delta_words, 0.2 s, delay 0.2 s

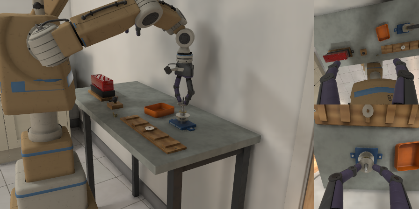R 104 332 1092, 0 100 0, -51 0 86, 26, tips 0 -21 146, 0 22 147. L -106 91 1314, 0 100 0, 41 0 -91, 126, tips 0 75 146, 0 -74 147. Base. Camera 437, 0 31 95, 100 -1 0

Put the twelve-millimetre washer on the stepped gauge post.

R down 5 close 15t500509497i500485495 L right 0 tipaway 0 B500500500
